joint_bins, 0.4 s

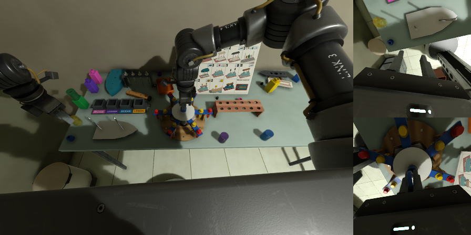R joints 104 7 -115 99 -65 10 -86, 495 -64 953, 0 0 -100, 100 -4 0, 7. L joints 126 59 -126 126 -77 12 -56, 409 400 1033, 0 0 -100, -48 -87 0, 44. Torso joints 764. Base. Camera 120 -5 1446, 54 -4 -84, -7 -100 0

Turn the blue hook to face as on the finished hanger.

130 128 130 129 127 130 129 0 128 128 128 128 128 128 128 102 128 128 128 128
